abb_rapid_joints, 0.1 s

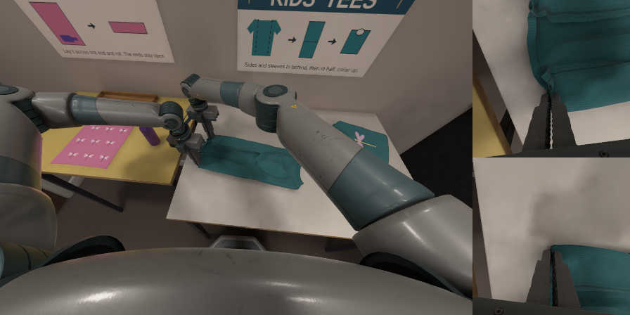R joints 80 -18 -99 42 -94 86 73, 650 159 15, -3 -14 -99, -21 -97 14, 5. L joints 84 47 -106 120 79 -68 62, 492 194 16, -3 -14 -99, -21 -97 14, 4. Torso joints 698. Base. Head 3 56. Camera 127 7 611, 55 3 -83, 5 -100 0
T_ROB_R: MoveAbsJ [80.3,-17.6,-99.4,41.7,-93.9,86.2,72.6], vmax, fine, tool0;
T_ROB_R: g_MoveTo 4.6;
T_ROB_L: MoveAbsJ [83.7,47.0,-105.6,119.8,79.2,-67.8,62.2], vmax, fine, tool0;
T_ROB_L: g_MoveTo 4.1;
Set_torso [698.2];
Set_base [0.0,0.0,0.0];
Set_head [3.0,56.0];

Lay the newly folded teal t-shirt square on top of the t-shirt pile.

T_ROB_R: MoveAbsJ [81.0,-16.3,-99.0,44.1,-93.5,86.5,73.5], vmax, fine, tool0;
T_ROB_R: g_MoveTo 6.4;
T_ROB_L: MoveAbsJ [84.4,46.6,-105.3,120.4,79.8,-68.7,63.0], vmax, fine, tool0;
T_ROB_L: g_MoveTo 0.0;
Set_base [0.0,-0.1,0.0];
